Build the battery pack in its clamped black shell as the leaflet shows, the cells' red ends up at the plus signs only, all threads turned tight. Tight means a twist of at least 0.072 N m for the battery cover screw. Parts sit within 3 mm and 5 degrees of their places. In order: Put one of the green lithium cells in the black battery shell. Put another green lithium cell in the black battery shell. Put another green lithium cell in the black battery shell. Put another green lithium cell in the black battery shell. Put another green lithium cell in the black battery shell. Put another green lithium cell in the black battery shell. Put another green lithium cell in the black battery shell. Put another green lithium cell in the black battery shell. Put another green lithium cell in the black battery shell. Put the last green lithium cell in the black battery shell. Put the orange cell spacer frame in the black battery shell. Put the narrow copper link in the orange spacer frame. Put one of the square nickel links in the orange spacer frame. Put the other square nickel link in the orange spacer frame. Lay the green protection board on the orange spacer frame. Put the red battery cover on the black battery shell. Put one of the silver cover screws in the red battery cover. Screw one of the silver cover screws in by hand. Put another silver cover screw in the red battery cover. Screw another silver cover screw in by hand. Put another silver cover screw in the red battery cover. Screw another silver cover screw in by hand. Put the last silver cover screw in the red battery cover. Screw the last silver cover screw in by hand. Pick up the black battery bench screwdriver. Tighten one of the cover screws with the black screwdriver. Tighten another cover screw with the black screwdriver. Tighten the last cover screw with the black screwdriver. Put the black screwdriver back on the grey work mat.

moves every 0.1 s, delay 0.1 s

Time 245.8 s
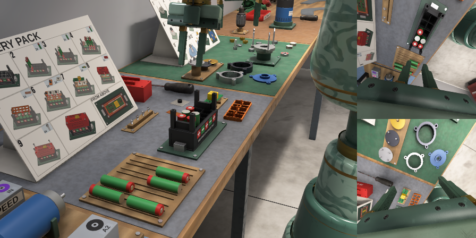C525 R546570574500600500598500521110e611487591 L504569458495598482599503487029e493496400

L494500432526467500500
L494504436525467504500
L494510442524467507500
L495518456522469510500
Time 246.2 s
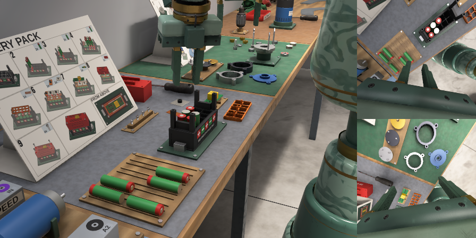C525 R546570574500600500598500521110e611487591 L502571432491598517593503536029e519494356

L496526473518474511500
L498531485515477511500
L498534491513479511500
L500537496511480511500
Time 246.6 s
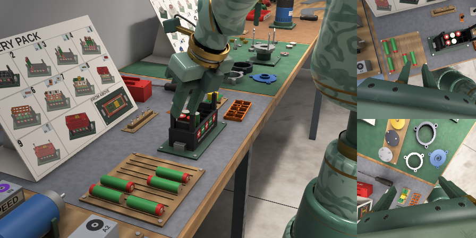C525 R546570574500600500598500521110e611487591 L500583424467589531574504567029e529493348

L500538499511481512500
L499538501511481512500
L500538502512481512500
L501536503511483511500e480544529
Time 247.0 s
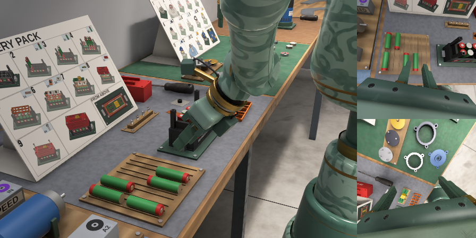C525 R546570574500600500598500521110e611487591 L500600423445577531552503585029e518504359

L501528502508489507500e492535519
L501518501503495503500e499521509
R501499500 L500508500
hold
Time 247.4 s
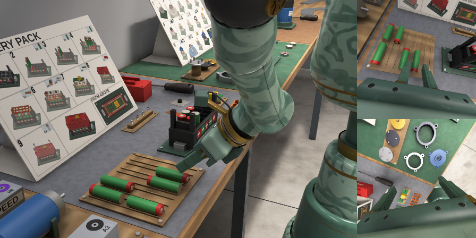C525 R546570574500600500598500521110e611487591 L501608423437571530543500590029e516515364

hold
hold
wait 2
L500506500
L500513500500500501500
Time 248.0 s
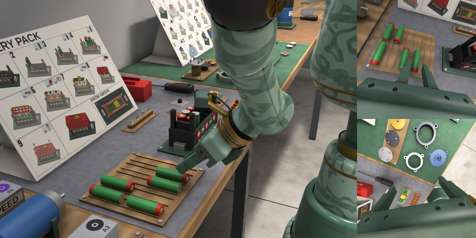C525 R546570574500600500598500521110e611487591 L501609423437571530543500590029e516515364

L500516500
L500514500
L500509500
hold
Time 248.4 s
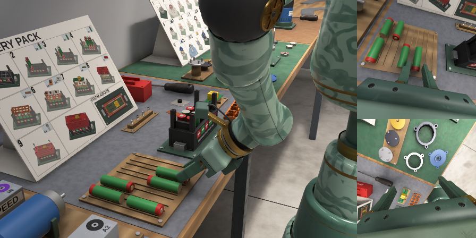C525 R546570574500600500598500521110e611487591 L501615423436571530543500590029e515520367

hold
L501500500500500500483
hold
hold
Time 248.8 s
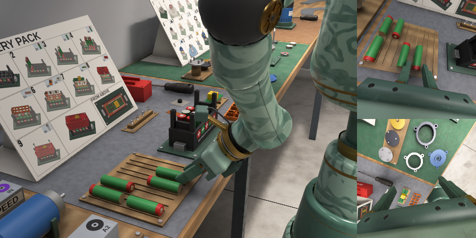C525 R546570574500600500598500521110e611487591 L501615423436571530543500590020e515520367

hold
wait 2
L500489500500501500500
L500477500499503499500
L499462499494510495500
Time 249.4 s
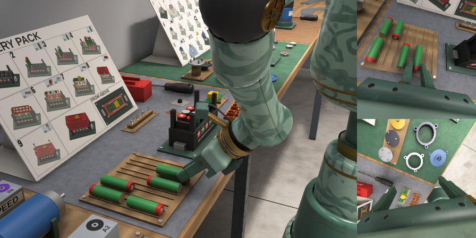C525 R546570574500600500598500521110e611487591 L501611423437571531545501589020e516516365

L499452498489518492500
L500450499487522491500
L501453500488522491500
L500454501488521491500
